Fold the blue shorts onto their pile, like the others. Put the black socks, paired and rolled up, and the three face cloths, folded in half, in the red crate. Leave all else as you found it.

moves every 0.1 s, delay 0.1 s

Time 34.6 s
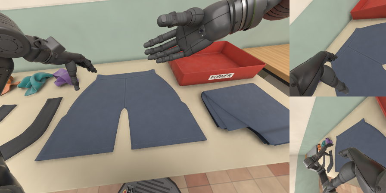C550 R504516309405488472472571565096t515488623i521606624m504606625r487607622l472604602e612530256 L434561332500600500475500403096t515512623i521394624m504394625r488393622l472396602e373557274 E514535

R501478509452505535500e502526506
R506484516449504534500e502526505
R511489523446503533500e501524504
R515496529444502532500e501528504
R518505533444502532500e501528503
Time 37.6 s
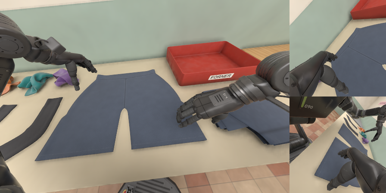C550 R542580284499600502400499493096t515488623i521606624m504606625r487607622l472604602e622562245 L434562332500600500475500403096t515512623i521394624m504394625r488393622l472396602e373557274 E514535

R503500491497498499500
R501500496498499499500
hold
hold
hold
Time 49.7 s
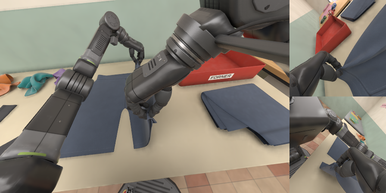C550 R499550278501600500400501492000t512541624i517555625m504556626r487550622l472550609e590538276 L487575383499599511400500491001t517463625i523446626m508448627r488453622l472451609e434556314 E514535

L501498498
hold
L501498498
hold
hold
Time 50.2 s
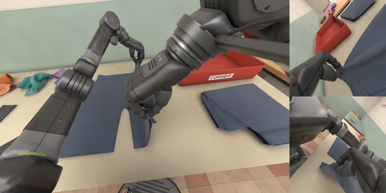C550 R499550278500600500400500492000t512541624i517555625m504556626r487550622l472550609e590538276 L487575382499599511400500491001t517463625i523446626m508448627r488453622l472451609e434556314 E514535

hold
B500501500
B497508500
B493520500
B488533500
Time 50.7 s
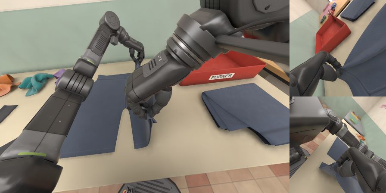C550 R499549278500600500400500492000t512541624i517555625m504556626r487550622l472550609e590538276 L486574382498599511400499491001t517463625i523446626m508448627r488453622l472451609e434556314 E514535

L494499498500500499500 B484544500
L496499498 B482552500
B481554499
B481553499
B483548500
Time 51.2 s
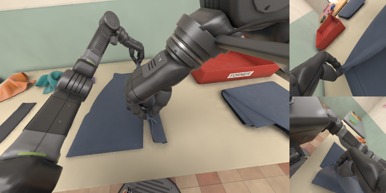C550 R499550278501600500400501492000t512541624i517555625m504556626r487550622l472550609e594538276 L487575382499599511400500491001t517463625i523446626m508448627r488453622l472451609e438556314 E514535

B486539500
B490528500
B496513500
hold
hold
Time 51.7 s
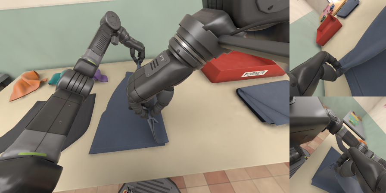C550 R500550279501600500400501492000t512541624i517555625m504556626r487550622l472550609e592538275 L488575382499599511400500491001t517463625i523446626m508448627r488453622l472451609e436556314 E514535

hold
hold
hold
hold
L501499499
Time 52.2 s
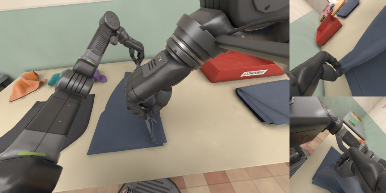C550 R499550278501600500400501492000t512541624i517555625m504556626r487550622l472550609e590538276 L487575382499599511400500491001t517463625i523446626m508448627r488453622l472451609e435556314 E514535

hold
hold
hold
hold
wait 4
R495501498 L499500498
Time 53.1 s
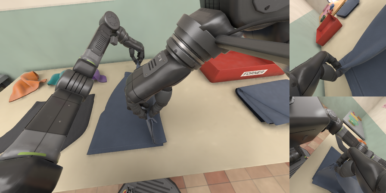C550 R499550278500600500400500492000t512541624i517555625m504556626r487550622l472550609e590538276 L487575382499599511400500491001t517463625i523446626m508448627r488453622l472451609e434556314 E514535

R488504497 L497502498
R483506496 L495503498
R481507496 L495503499
R480508496 L495503498
R479510496 L494504498
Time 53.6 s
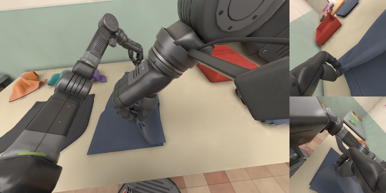C550 R490554277501600500400501492000t512541624i517555625m504556626r487550622l472550609e584538279 L484577382499599511400500491001t517463625i523446626m508448627r488453622l472451609e432558313 E514535

R478512496 L493505498
R477513496 L493506498
R476514496501500501500 L494506498
R476516495 L494506498
R476518495 L493507498
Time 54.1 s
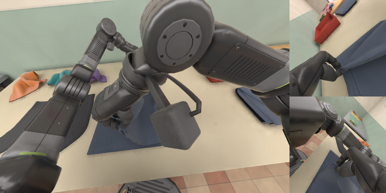C550 R479561276500600500400500492000t512541624i517555625m504556626r487549622l472550609e574540283 L481581382499599511400500491001t517463625i523446626m508448627r488453622l472451609e429561312 E514535

R476519495e482505505 L493507498
R476521495e482506505 L494508498
R477522495e482509505 L494508498
R479523496e484507504 L494508498
R481522496e487495501 L494507498
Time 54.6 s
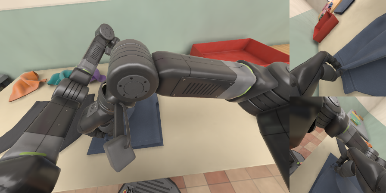C550 R465574274500600500400500492000t513541624i517555625m504556626r487549621l472550609e565543285 L477585381499599511400500491001t517463625i523446626m508448627r488453622l472451609e426564311 E514535

R483522496e490489500 L495507498
R484521496e490489500 L496507498
R486521497e490491500 L496508498
R487520497e488490499 L496507499
R490519498e490498500 L497506499
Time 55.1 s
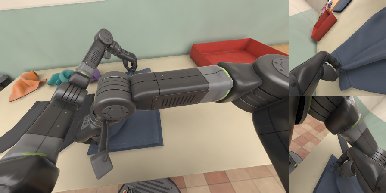C550 R457586273500600500400500492000t513541624i517555625m504556626r487549621l472550609e559537285 L474590381499599511400500491001t517463625i523447626m508448627r488453622l472451609e424567310 E514535

R491518497e492507502 L498505498
R493516498e492509502 L498505498
R494513498e492506501 L499504499
R496507498
hold
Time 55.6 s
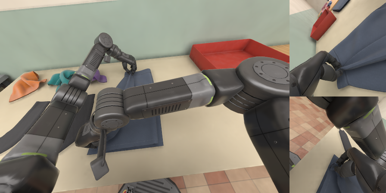C550 R454593273500600500400500492000t512541624i517555625m504556626r487549621l472550609e555539286 L474593381499599511400500491001t517463625i523447626m508448627r488453622l472451609e423569310 E514535

R501499499
hold
hold
Rt506528486i503483493m500491495r500502501l500503500 Lt502468485i497516492m497511493r500497500l499498500
R501498499t504508496i503497498m500503498r499512502l498511501 L500499499t499488494i498500498m497498497r499489501l498489502
R501497499t502485500i503514500m500514499r499523502l499523501 L500498499t498511499i498484500m498483499r498472502l499477501
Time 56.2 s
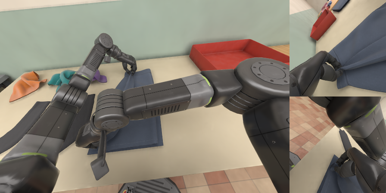C550 R454593273500600500400500492000t513541624i519556626m503556626r487550622l472552609e555539286 L474593382499599511400500491001t517463625i524447626m506448627r488452622l472450609e423569310 E514535

Rt501476501i501519500m501519500r500527501l501525500 Lt498521500i498479500m499480499r499471501l501475500
R500497498t501472501i501522499m501518500r501518499 L501497499t498525501i498481499m499482499r501481499
Rt500484501i501512500m500510500r501508498 L501496499t499516500i499488499m499487499
R501497499t500495500i501504500m500503500l500503499 Lt500505500m500494500l501495499
L501497498t500499500i500499500
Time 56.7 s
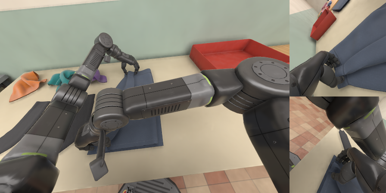C550 R454592273500600500400500492047t515515624i521578625m504577625r487577622l473578610e555539286 L474592382499599511400500491046t515485624i521424625m504424625r487423622l472423610e423568310 E514535

R501497499i500499500 L501497498
R501496499t500501500 L501496499
R501488499 L501494499
R502480500 L501493499
R503474501500499500500e502484497 L501491498
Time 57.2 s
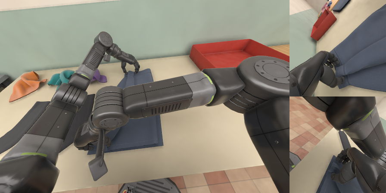C550 R454587273500600500400500492045t515517624i521577625m504577625r487577622l472579609e556537285 L474590381499599511400500491045t515483624i521423625m504423625r488423622l473420609e424568310 E514535

R505474501499500500500e507484497 L501490498
R510475502499503500500e510485496 L500489498500501500500
R516478503500506500500 L500489499
R524480506500508500500 L501488499
R532481509500509500500 L501489498
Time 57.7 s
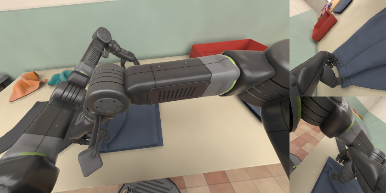C550 R461575275500600500400500498045t515517624i521577625m504577625r488577622l472579609e563529283 L474586381499599510400500492045t515483624i521423625m504423625r488423622l473420609e425565311 E514535

R541482513500509500500 L501488498
R546484514500509500500 L501488498500500501500
R548487514500510500500e546497484 L500489497
R546491514500510500500e542497482 L499489496
R544494514500511499500 L496490495
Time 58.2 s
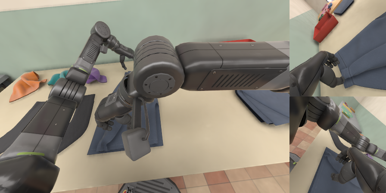C550 R481568282499600500401499514045t515517624i521577625m504577625r488577622l472579609e586526275 L473581381498599510400499492045t515483624i521423625m504423625r488423622l473420609e424562311 E514535

R541496514500511499500 L495490494
R539497514500512500500 L495491493
R538498513500512500500 L495491492
R537498513500511499500 L494493492
R535498513500510499500 L493493492
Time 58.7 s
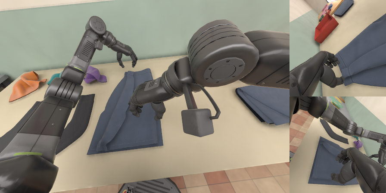C550 R502567289499600500406499534045t515517624i521577625m504577625r488577622l472579609e602528265 L470576378499599511400499492045t515483624i521423625m504423625r488423622l473420609e421562310 E514535

R531498512500508500500e522504482 L494494492
R528499510500508500500e519503483 L494495493
R525499509500507500500e513501486 L495496494
R521499508500506499500e511502489 L496495494
R513499505 L497497496
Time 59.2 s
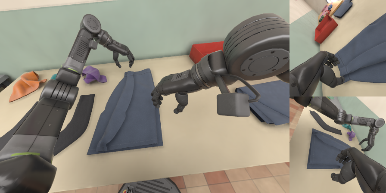C550 R518567296499600500413500549045t515517624i521577625m504577625r487577622l472579609e611530257 L467574375499599510400499492045t515483624i521423625m504423625r488423622l473420609e417562309 E514535

hold
hold
hold
hold
L503499494500496500500t500505500i500494500m500494500r500494499l500496500
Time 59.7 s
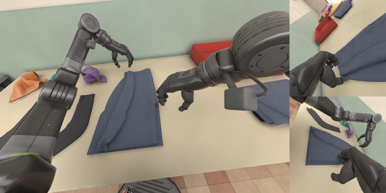C550 R519567296500600500413500549045t515517624i521577625m504577625r488577622l472579609e612530256 L467574375499599510400499492045t515483624i521423625m504423625r488423622l473420609e417562309 E514535

L506499489499493499500t500511500i500489500m500489500r500488499l500489500
L507499485499490499500t500516500i500484500m500484500r500485500l500486498
L509499484499489499500t500518500i500483500m500483500r500483500l500486496
L509500482498487499500t500517500i500485501m500482500r500483500l500488494
L510500481498487499500t500514499i500490500m500486500r500490500
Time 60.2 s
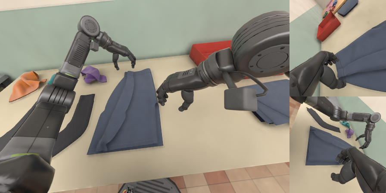C550 R519567296500600500413500549045t515517624i521577625m504577625r488577622l472579609e612530256 L470574369498600509403500477082t515501625i521405625m504405626r488405622l473405607e412568306 E514535

L510500480498486499500i500495500r500493500l499493496e488507493
L510501478498484499500i500496499r500496500l499494497
L510502477498483498500
L511502475498483498500
L511502474497482498500
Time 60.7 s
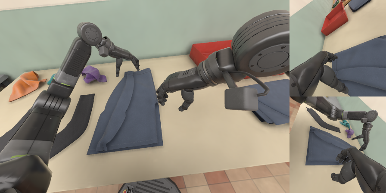C550 R519566296500600500413500549045t515517624i521577625m504577625r488577622l472579609e612530256 L475575358499600505413501451096t515512623i521395624m504394626r487394622l472396603e406571302 E514535

L511503474497482499500
L511504473497481499500
L510504472498481499500
L510504469499481499500
L510504468499481500500
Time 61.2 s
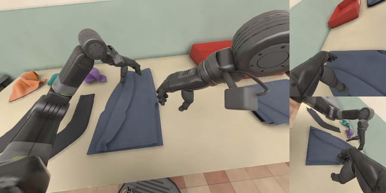C550 R519566296500600500413500549045t515517624i521577625m504577625r488577622l472579609e612530256 L480578342500600501437501422096t515512623i521395624m504394626r487393622l472395602e404574301 E514535

L511505467499481500500
L510506467499482500500e507498504
L510508469500483500500e505492505
L508508472500484500500e506489506
L506509477499485500500e507490507
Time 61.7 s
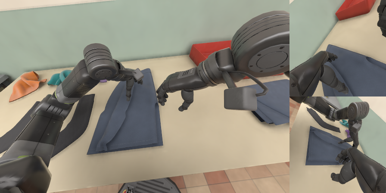C550 R519567297500600500413500549045t515517624i521577625m504577625r488577622l472579609e612530256 L485582328500600501462501407096t515512623i521395624m504394626r487393622l472395602e407573303 E514535

L504510482499486500500e507490506
L503511486500487500500e505490505
L502512489500489500500e503491503
L499516493e496493499
L496519496e489495495
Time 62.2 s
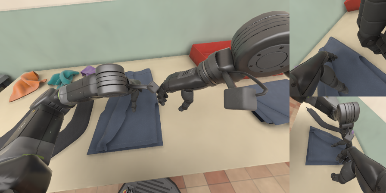C550 R519567297500600500413500549045t515517624i521577625m504577625r488577622l472579609e612530256 L486588320501600500484500401096t515512623i521395624m504394626r487393622l472395602e408568305 E514535

L492514499e485494493
L489504500500500500500e485492493
L487499501e485494492
L486499501e484497491
L484499502
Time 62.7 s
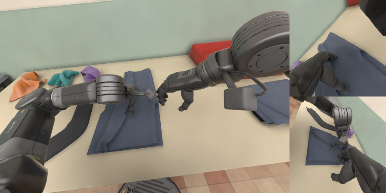C550 R519567297500600500413500549045t515517624i521577625m504577625r488577622l472579609e612530256 L481593320500600500484500401096t515512623i521395624m504394626r487393622l472395602e400565301 E514535

L483499502
L481499502
L480499502
L478499502
L478499502
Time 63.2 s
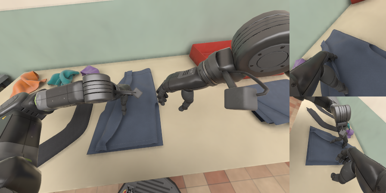C550 R519566297500600500413500549045t515517624i521577625m504577625r488577622l472579609e612530256 L470593322500600500484500401096t515512623i521395624m504394626r488394622l472395602e389564293 E514535

L477499503
L476499503
L475499503
L474498503
L474498503
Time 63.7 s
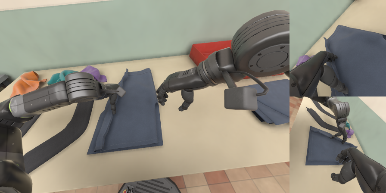C550 R519566297500600500413500549045t515517624i521577625m504577625r488577622l472579609e612530256 L459593324500600500484500401096t515512623i521395624m504394626r487394622l472395602e378560281 E514535

L474498503
L474498504
L476498503
L478497503
L480496502
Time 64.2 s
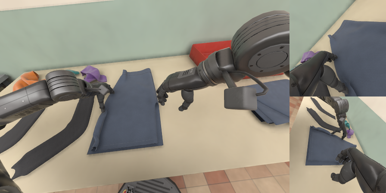C550 R519566297500600500413500549045t515517624i521577625m504577625r488577622l472579609e612530256 L446592326500600500484500401096t515512623i521395624m504394626r487394622l472395602e370555268 E514535

L482495502
L484493502
L486490502
L487486501
L489485501
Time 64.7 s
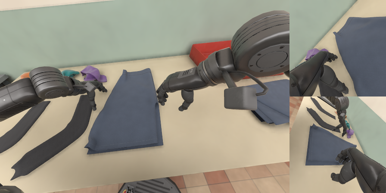C550 R519566297500600500413500549045t515517624i521577625m504577625r488577622l472579609e612530256 L436589328501600500484500401096t515512623i521395624m504394626r487394622l472395602e366551260 E514535

L490485501
L492486501
L494487500
L497491499
L499496499
